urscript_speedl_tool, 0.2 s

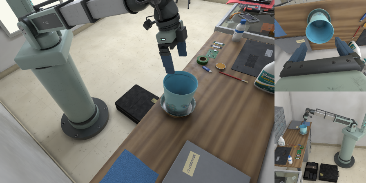R 102 364 448, 24 96 -16, 54 0 84, 94. Camera 619, -7 75 66, 100 9 0

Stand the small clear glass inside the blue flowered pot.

halt
